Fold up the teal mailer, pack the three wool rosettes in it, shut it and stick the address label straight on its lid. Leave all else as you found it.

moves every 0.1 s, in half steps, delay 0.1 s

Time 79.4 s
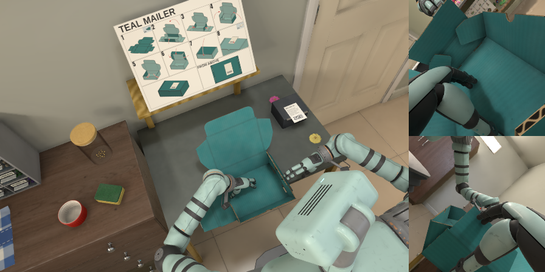C557 R554756361443579477427439470081t513489603i518589604m504590605e650744336 L505776357503600502409504459081t512511603i518411604m504410605e441743290

Lt502498501
hold
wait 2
R490502496497500503500
R481508491497502506500m499500500
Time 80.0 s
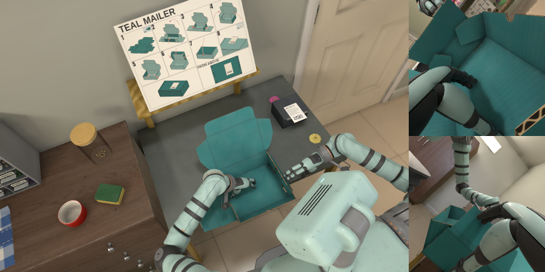C557 R554757362443579477427439470081t513489603i518589604m504590605e649745336 L505776357503600502409504460081t513511603i518411604m504410605e441743290

R478512491499502504500
R478512491
R483512492
R487512494501500496500m500499500
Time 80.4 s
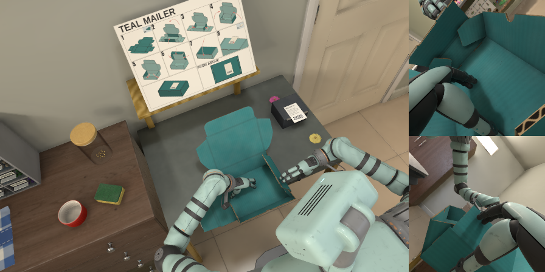C557 R549760360441577476428436472081t513489603i518589604m503591605e646749335 L505776357503600502409504460081t513511603i518411604m504410605e441743290

R490510496503500494500m500498501
R490510496504500493500 Lm500499500
R493510496504500490500m500497501
R496510499504500490500m501496501
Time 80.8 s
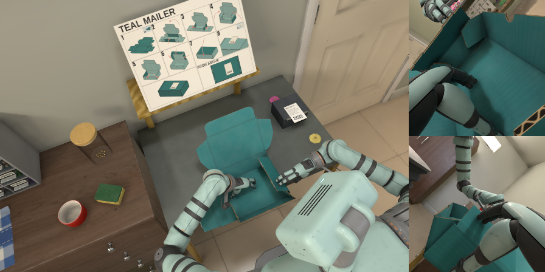C557 R547762359444580478426440471081t513489603i518589604m503593605e645749336 L505776357503600502409504459081t513511603i518411604m504410605e441743290

R496508499504500490500m501495501
R497506497502500491500m501494501
R499504499503500494500m500493501
Rm500492501
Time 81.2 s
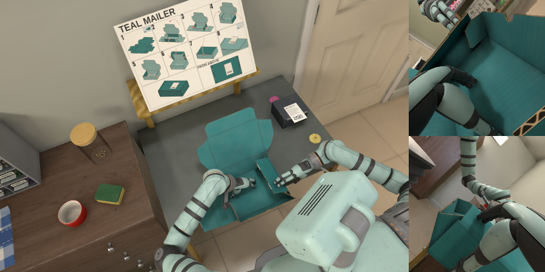C557 R546764359449583480422445469081t513489603i518589604m503593605e645748337 L505776357503600502409503459081t513511603i518411604m504410605e441743290

Rm500491501
hold
Rm500491502 L501510499m500500502
R500504500 L501492499
R500506500 L501468496e496488510
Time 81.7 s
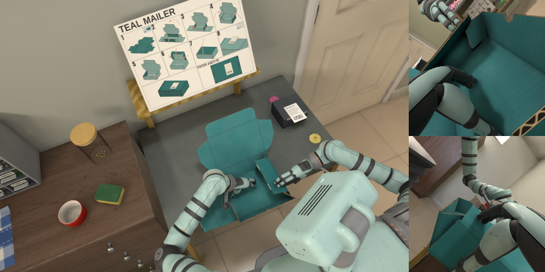C557 R546764359449584480422445469081t513489603i518589604m504591605e645748337 L505776357503600501409503459081t513510603i518411604m503410605e441743290

Rm500491502 L503436494
R501502496 L504418493t499501500m500500499
L503426494499498499500
L500442494497496495500m500500499
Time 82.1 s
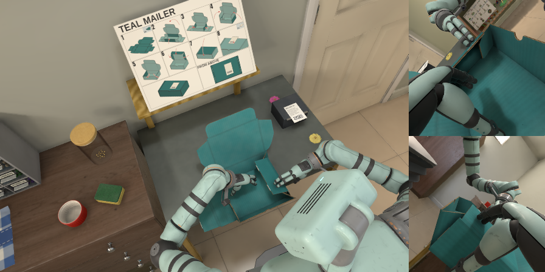C557 R546765359449584480422445469081t513489603i518589604m503591605e645748337 L505762357502600501409502459081t514510604i518411604m503410606e438735294

Rm500491501 L496456496492484479500
L494466497485470463500
Rm500491501 L491476495480462453500
L490482494477458447500e500540443
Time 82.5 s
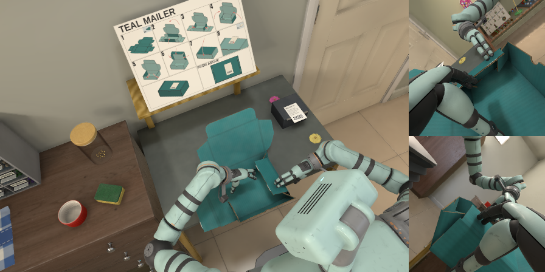C557 R546765359449584480422445469081t513489603i518589604m503589605e645748337 L505753356522597495418515444081t513510603i518411604m503410605e435736288

L487488494477458447500
L487494494479460449500
L482498490479460449500
L477500487480460450500
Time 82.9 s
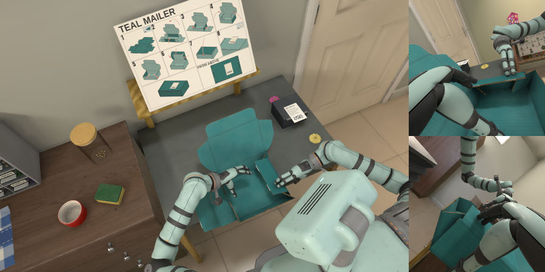C557 R546765359449584480422445469081t513489603i518589604m503589605e645748337 L503751354561579492450530419081t513510603i518411604m503410605e436745274

L475500486480460450500
L479502484480460450500
Rm501493501 L485506481480460450500
L487512478479458449500e546542421
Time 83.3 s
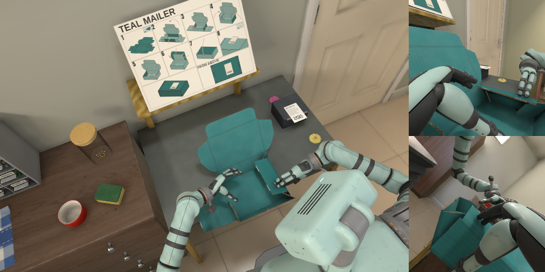C557 R546765359449584480422445469081t513489603i518589604m503589605e645748337 L499750352587550505490528404081t513510603i518411604m503410605e441753256

L493516475477458447500e556542419
L497518473479460449500
L497516476482466457500
Rm500494501 L499512483487474467500
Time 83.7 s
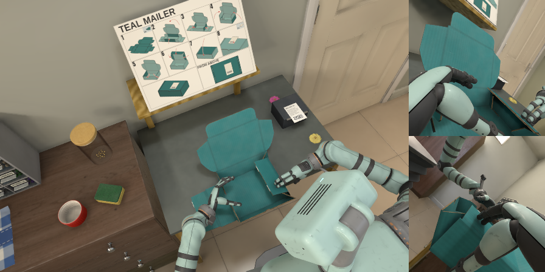C557 R546765359449584480422445469081t513489603i518589604m504589605e645748337 L497753347594516529528508404081t513510603i518411604m503410605e453760239

L501504490493486483500
L501500496498496496500
hold
hold
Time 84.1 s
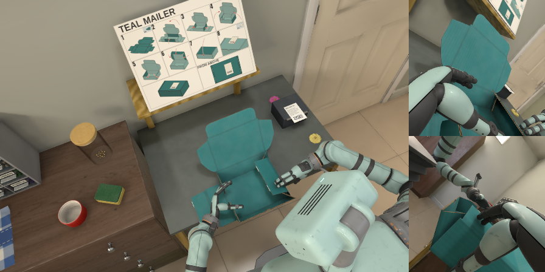C557 R546765359449584480422445469081t513489603i518589604m503589605e645748337 L497754346593507537537500407081t513510603i518411604m503410605e456761236

Rm501495501
hold
hold
L503498500
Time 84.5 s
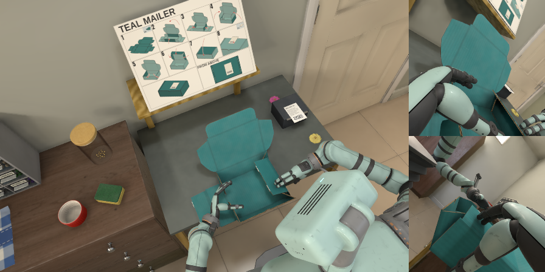C557 R546765359449584480422445469081t513489603i518589604m504589605e645748337 L497754346593507537537500407081t513510603i518411604m503410605e456761236

hold
Rm500495501
hold
hold
Rm500496501 L499498504t500506497i499494497m500494497
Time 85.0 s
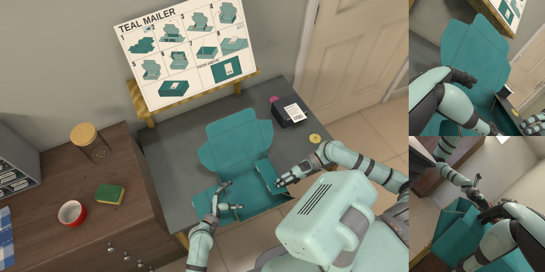C557 R546765359449584480422445469081t513489603i518589604m504589605e645748337 L497754346593507537537500407081t513510603i518411604m503410605e456762236

L496498510t500511494i499488493m500489493
L495500514501500501500t499516490i500485490m500484489
L494500516504500501500t499515489i500485489m500489492
L495502512t500510492m500491493
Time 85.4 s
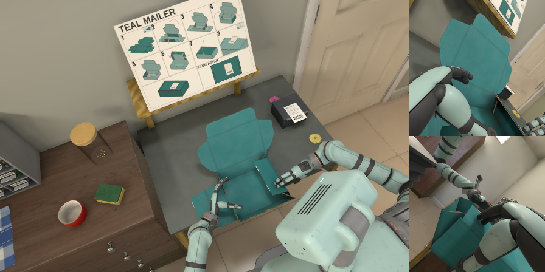C557 R546765359449584480422445469081t513489603i518589604m504589605e645748337 L496754349593507537537502407081t512526594i518396595m503395596e456762239

L497504506
L500508500
Rm500496501 L500510497
L503508494497498500500
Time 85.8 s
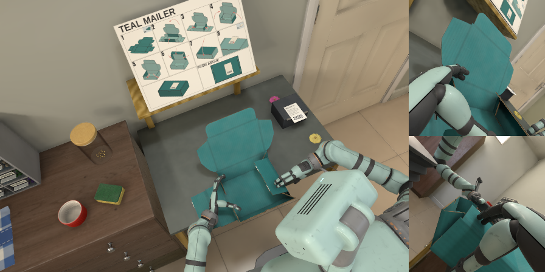C557 R546765359449584480422445469081t513489603i518589604m503589605e645748337 L496757350593507537537502407081t513530590i518391591m503391592e457763240

L504506490494498497500
R499496499 L505504486490500496500
R499492499 L506502481488500495500
R499492499 L506504484490500496500
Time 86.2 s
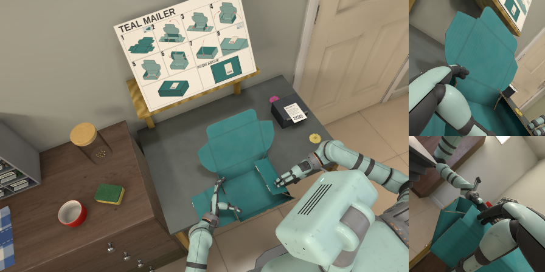C557 R546764359449584480422446469081t513489603i518589604m504588606e645747337 L497758347593507537538495407081t513530590i518391591m506390591e456762237

R496494499 L504504490
Rm500499500 L501506493504500501500
R499498499 L500506497511500502500
Rm499501500 L499504499509500502500m495501501
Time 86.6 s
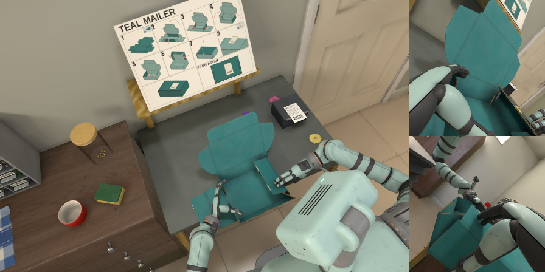C557 R546764359449584480422446469081t513489603i518589604m504587606e645747338 L497759346592507537538499407081t513530590i518391591m507390591e457762236

Lm495501501
Rm499501500 Lm494501501
Rm499502500 Lm494501501
Lt499498502i500503502m496504502
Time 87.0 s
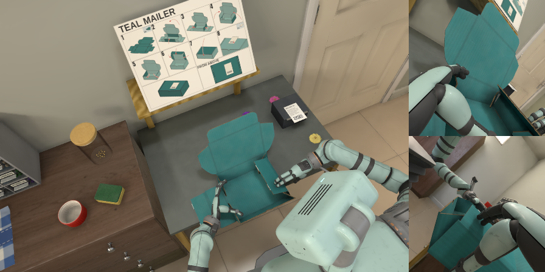C557 R546764359449584480422446469081t513489603i518589604m503588606e645747338 L497759346592508538538501407081t513530590i518391591m505390592e458762235

L497504497499498499500t499492507i500509507m498509507
Rm500502500 L494508495t499488509i500512509m498513509
L493508496499498499500i500512508m497513508
L494508500501498499500i500513508m497514508
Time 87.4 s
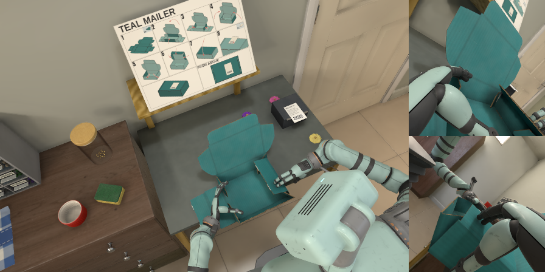C557 R546764359449584480422445469081t513489603i518589604m503590606e645747338 L496760346592508539539501408081t514521598i518402599m507400599e458762235

R499498499 L496508502t498496502i500512506m496513506
L496508502501500499500t498496502i500513504m496513504
L496508502504500501500t496494503i500506502m496512502
L497508503504500501500t496493503i500503500m497504501
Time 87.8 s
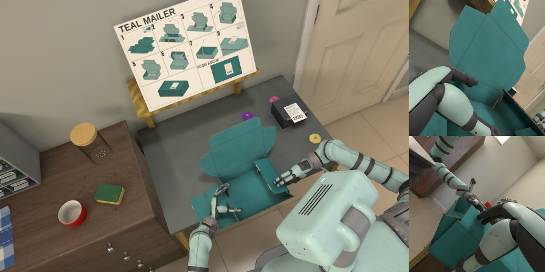C557 R546764359449584480422445469081t513489603i518589604m503590605e645747338 L495761347592508539539504408081t517515602i518418607m507413605e460764235

L499508501503500500500t496493503i500499499m497505501
Rm500500499 Li500499499
Lt496496501i500497498
Lt496495501
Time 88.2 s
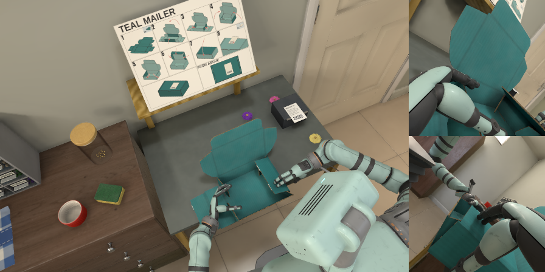C557 R546764359449584480422445469081t513489603i518589604m503590605e645747338 L495761347592508539539506408077t517508604i517421607m507416606e461764236

Lt496495500i500496498
Rm501500501 Lt496491502i500497500m497502500
L497506500503498500500t497480502i500506501m497507500
L493510502506498503500t498468499i500516501m497511499
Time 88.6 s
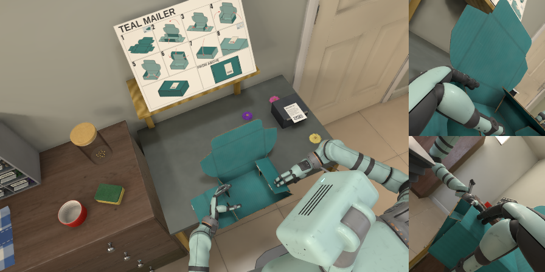C557 R546764359449584480422445469081t513489603i518589604m504590605e645747338 L495762347591508540540507408065t517497606i517421607m507418605e462765236

R499500499 L495512503509500502500t498471498i500516501m497510500
R499502499501498499500m500498501 L497510503509500502500t498481495i500512499m498508499
R497502500501496496500m500497501 Lt499485492i500518493m498516498
R497502500501494496500m500497501 L499504499503500500500t498498497i500509496m498510499
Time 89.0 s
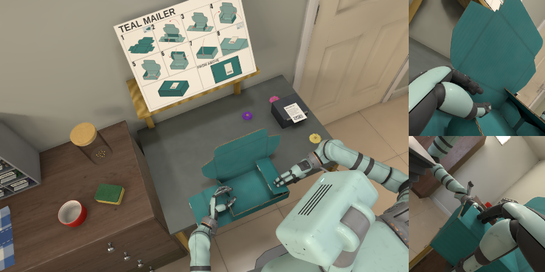C557 R546764359450584479422446468081t513489603i518589604m504591605e645747339 L494763348591508541539513409015t516466602i517443606m505433604e466767236

Lt497509501i500500498m499504500
Rm500497500 Lt497515503i500491501m499498500
Lt497515503i500491501m499497501
Rm500496500 Lt496513502i500493501m499496501
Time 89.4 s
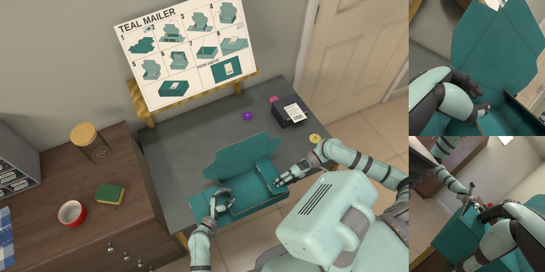C557 R546764359451585479422447466081t513489603i518589604m504591605e644747340 L494763348591507540539514409021t517473603i517440604m504438604e467767236

R497500497m500496501 Lt496512502i500495501m499496501
R495506493500504500500 Lt496511501
R491510489501506499500 Li500498500
R485508490 Lt496508500i500498500m499496500
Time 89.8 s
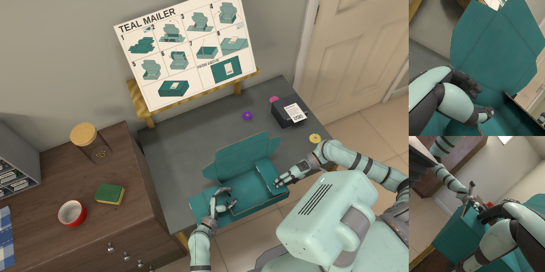C557 R545766358451585480421447468081t513489603i518589604m503590605e644748338 L494763348591508540539514409032t517480604i517435605m504437605e467767237

R484504491501500496500m500497501 Lt496507500
R488502495501500496500
Lt496505500
Li500499500
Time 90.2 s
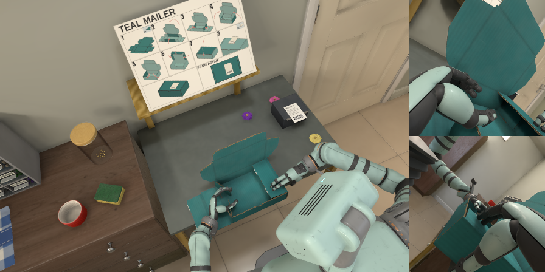C557 R543766357452586481421448468081t513489603i518589604m503588606e643748339 L494763348591508540539514409037t517484604i517434605m504435605e467767236

hold
Rt500503501i500492501m500501500
R493498496499498501500t500509501i500487501
R488496495499498504500t500511501i500490501
R487496494499498504500t500512501i500500501
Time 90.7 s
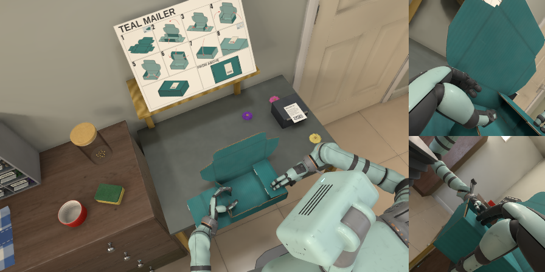C557 R542766357451585480422447468078t513495604i518582605m503588606e642749339 L494763348591508540539514409038t517484604i518433605m504435605e467767236

R488496492497500506500t500502501i500495501m500499500
R490496494497500506500t500503501i500493501m500498500
R491496495i500492500m500497500
R494498495499500501500t500503500i500495500m500498500
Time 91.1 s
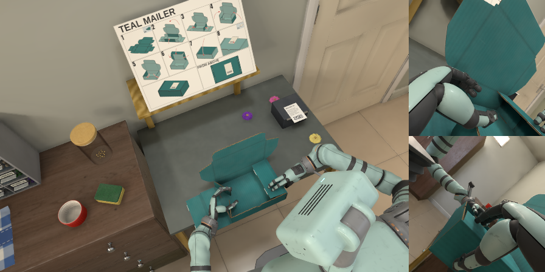C557 R539765356448582478424443469068t513501606i518577606m503587606e640751338 L494763348591508540539513409039t517486604i518433605m504434605e467767236

Rt500502500i500496500
Rt500503500i500497500m500498500
Ri500496500
Rm500498500
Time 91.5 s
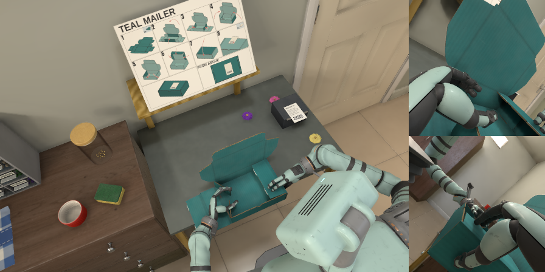C557 R539765355447582478424442469062t513505606i517574605m503584606e640751338 L494763348591507540539513409039t517486604i518433605m504434605e467767236

Rt500502500i500496500m500498500
Ri500496500m500498500
Rt500502500i500495500
Rm500499500
Rm500499500
Rt500501499m500499500
Ri501495500m500499500
Rt500502500i501494500m500498500
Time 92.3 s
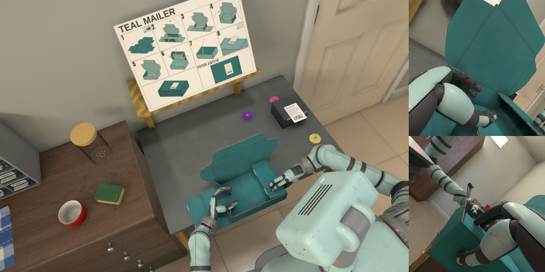C557 R539765355447582478424443469057t513508605i517573605m504581606e640751338 L494763348591507540539513409039t517486604i518433605m504434605e467767236

Rt500503500i500492500m500496500
Rt500503500i500492500
Rt500503500
Rt500504500i500492500m500497500
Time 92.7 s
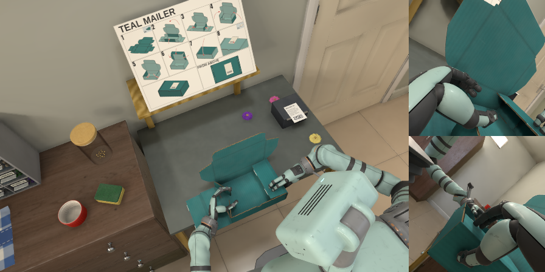C557 R539765355447582478424443469051t513510605i517571605m504578606e640751338 L494763348591507540539513409039t517486604i518433605m504434605e467767236

hold
Rt500504499
Ri500493499m500498499
Rt500505499i500492499
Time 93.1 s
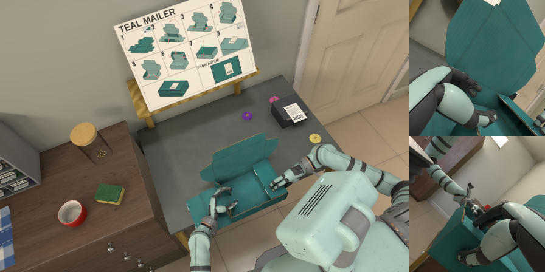C557 R539766355447582478424443469048t513511605i517569605m504575605e640751338 L494763348591507540539513409039t517486604i518433605m504434605e467767236

Rt500504500
Rt500502500i500495500
R499498499t500504500
R494500497503500494500t500507500i500493500m500499501
R491504498506500487500t500507499
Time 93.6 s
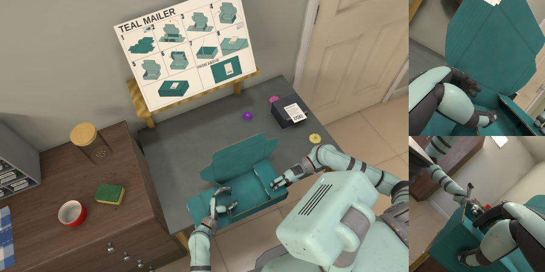C557 R539766355448582478424443469048t513511605i517568605m504574605e640751339 L494763348591508540539514409039t517486604i518433605m504434605e467767236

R491508498509500481500
R491510498511500475500
R494514497513500471500t500505500
R499516499512500468500
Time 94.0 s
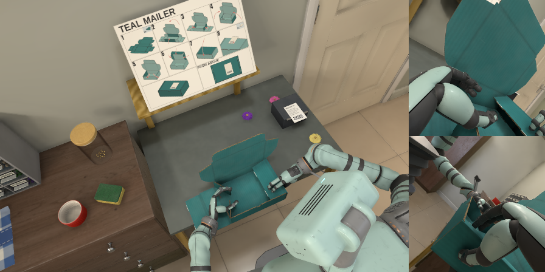C557 R538767355462591484416459465043t513514604i517565606m504573606e639746345 L494763348591508540539513409040t517486604i518433605m504434605e467767236

R501518501514500464500
R501518501515500462500
R504516501514500467500i500498500
R506512503511500475500t500504499i500494499m500496499
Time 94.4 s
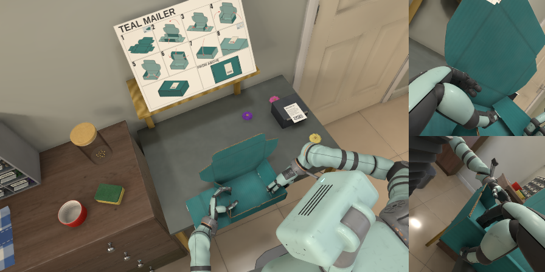C557 R539772356487599494408486463038t513517604i517562605m504573606e635739354 L494763348591507540539513409040t517486604i518433605m504434605e467767236

R507508501506500484500 L500502500
R507504501504500490500t500504499i500494499m500496499
R506502503504500493500t500504500i500494500m500497500
Rt500504499i500492499m500497500
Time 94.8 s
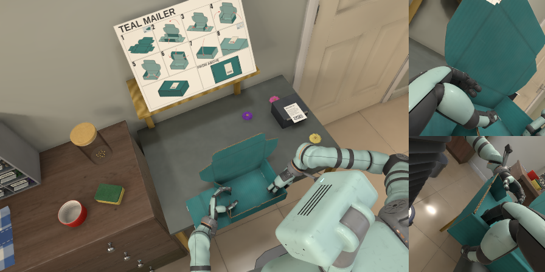C557 R540773356498600499407498462031t513521603i517561605m504569605e633736357 L494763348591507540539513409040t517486604i518433605m504434605e467767237

Rt500504499i500491499
Rt500504499m500498500
R500498500500500500500t500504500i500491499 L500498500500500500500
Rt500504500i500491498
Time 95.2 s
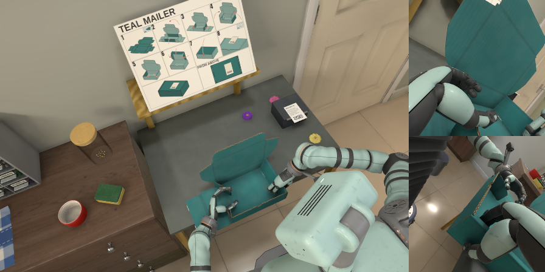C557 R540773356498600499407498463025t513525602i517559605m504566605e633736357 L494763348591507540539513409039t517486604i518433605m504435605e466767237

Rt500508498i500488497m500495499
Rt501511497i500487497m500495499
Rt501512496i500487497m500495499
Rt501513496i499486497m500497500
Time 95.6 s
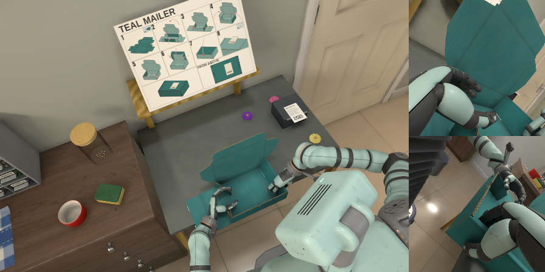C557 R540772356498600499407498463021t513526603i518557605m504561604e633736357 L494763348591508540539513409040t516486604i518433605m504435605e466767237

R501502499499498501500t501514496i499484496m500497500 L499502499
R501506499499498504500t501515495 L497506497503498500500
R503508500t502516495i500483495m500498500 L494508497
R504510501500500497500t502517494 L496508499
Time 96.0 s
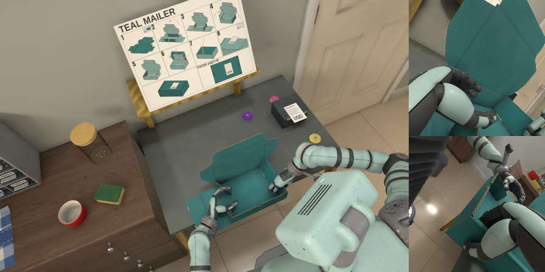C557 R540773356496600499408496462019t513526603i517557606m504559604e634737356 L494763348591507541540514409039t517486604i518433605m504435605e467767236

R504510501501500496500t502518493i499481494m500498499
R504508501501498496500
Rt502519493i499479493m500497499
hold
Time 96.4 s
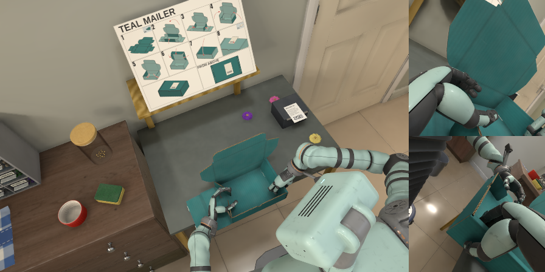C557 R540773356498600499408498462019t513527603i517558606m504559604e633736357 L494763348591507541539514409038t519485604i518433605m505436604e467767237

Rt503520491i500478492m500496499
R506508503499500501500t503521491i500477492
R507508504497500506500t503522490m500495499
R512504505496500510500t503522490i500476491
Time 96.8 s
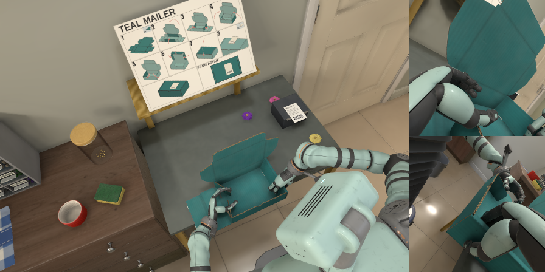C557 R541773357495600498408494462017t513528603i517558606m504559604e634737356 L493764348591508541539514409038t519485604i518433605m505436604e467767237

R515502508494498516500
R516500509493498520500
R515496508493498520500t502516493
R510494504495498514500t502516493i500476491m500493498
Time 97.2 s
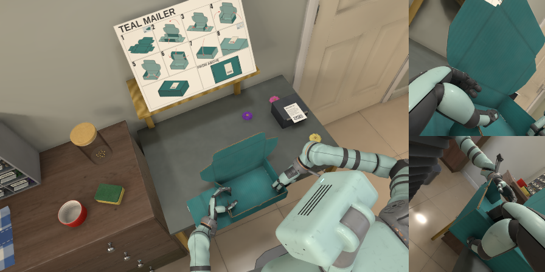C557 R543773358481598492410480462005t513536600i517552605m504555603e640739351 L494764348591508541539514409038t519485604i518433605m505436604e467767236

R507496501496498507500i500477491m500495499
R504496501t503515493i500476490
Rt504516492i501477490
hold
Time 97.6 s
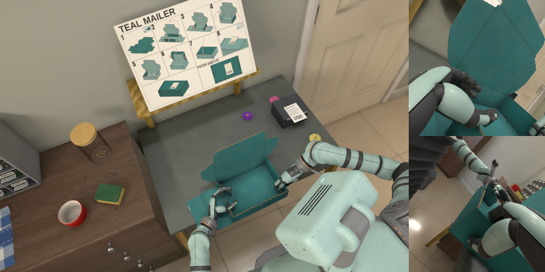C557 R543772358478597490411476461004t513536601i518551605m504553603e640740350 L494764348591508541539514409037t519485604i518433605m505437604e467767236

hold
Lm499495501
Lt494505500i500499500m499494501
Lt494507500i500497500m499492501
Lt494508500i500496500m499491501
Lt493509500
Lt492509500i500498500m498491500
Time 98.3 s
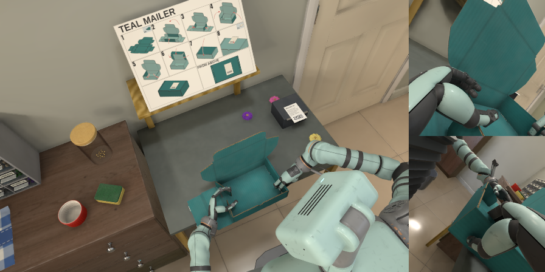C557 R543772358478597490411476461004t514536601i518551606m504553603e640740350 L494764348591508541539514409041t519486604i518430605m505435605e467767237

Lt490510499m498490500
Lt489510499m498490500
Lt488510499m497490500
Lt488506499m497495500
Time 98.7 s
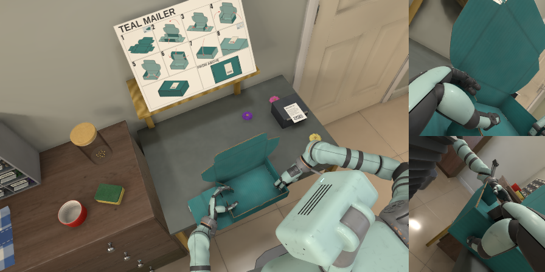C557 R544772358478597490411476461004t514535601i518550605m504553603e641740350 L493764348591508541539514409055t517495605i518429605m504426605e467767236

Lt492500500i500501500m499498500
L504502501t496488500i500506500m501504500
L509502502t498476498i500513499m501509500
L513500506t498468493i500519497m501512498
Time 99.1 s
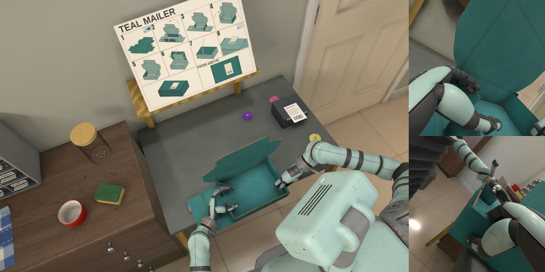C557 R544772358478597491411476461004t514535601i518550605m504553603e641740350 L494764348591508541540513409049t517491605i518432605m503426605e467767236

L517496508t497479495i500511498m500510498
L516490506t495498499i500499500m500503499
L513480504t496511503i500491502m500498501
L510468504t497515504i500490502m500496502
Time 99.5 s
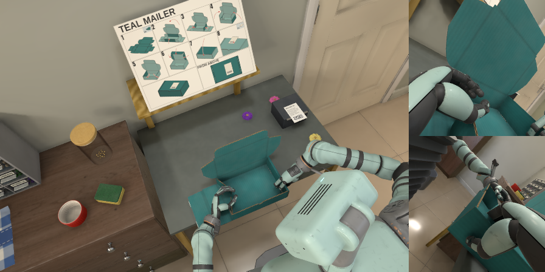C557 R544772359478597490411476461004t515535601i518550605m504552603e641740350 L497763350591508541540514409018t515470601i518443604m503436604e467767238

Rt501517492 L510462501501502501500t498513502i500494501m500500501
L518468498505510512500t499514501i500492500m500496500
L528476496509518529500t499512500i500492500m500495500
L535482494513528546500i500494500
